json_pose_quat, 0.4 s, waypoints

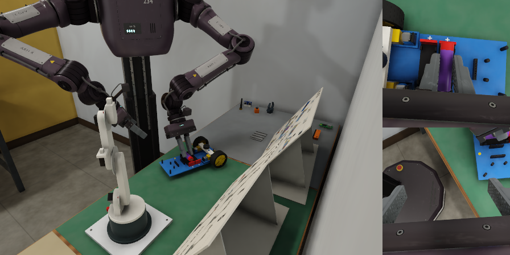R 321 -81 146, -9 64 -77, 99 15 0, 110. L 421 80 57, 55 9 -83, 16 -99 -1, 17. Base. Camera 1122 -178 546, -83 33 -45, 36 93 0
{"right": {"position": [0.321, -0.081, 0.146], "rotation": [0.259, -0.613, -0.712, -0.224], "gripper": 0.110}, "left": {"position": [0.421, 0.080, 0.057], "rotation": [0.026, -0.953, -0.074, -0.292], "gripper": 0.017}, "base": [0.000, 0.000, 0.000]}

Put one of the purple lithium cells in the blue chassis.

{"right": {"rotation": [0.258, -0.613, -0.713, -0.223]}, "left": {"position": [0.421, 0.080, 0.045], "rotation": [0.025, -0.963, -0.074, -0.258], "gripper": 0.009}}
